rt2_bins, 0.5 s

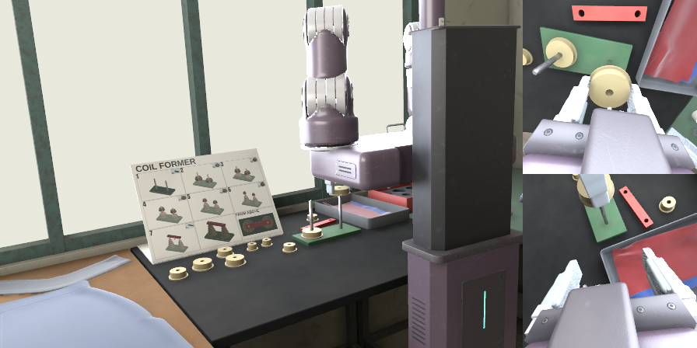R 338 -165 148, 6 68 -73, 99 -11 -2, 93. L 347 -21 145, 1 -1 -100, 8 -100 1, 57. Base. Camera -832 747 460, 90 -39 -18, -41 -91 -7

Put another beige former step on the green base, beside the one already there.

0 128 128 128 128 128 128 4 128 128 122 128 128 128 128 128 128 128
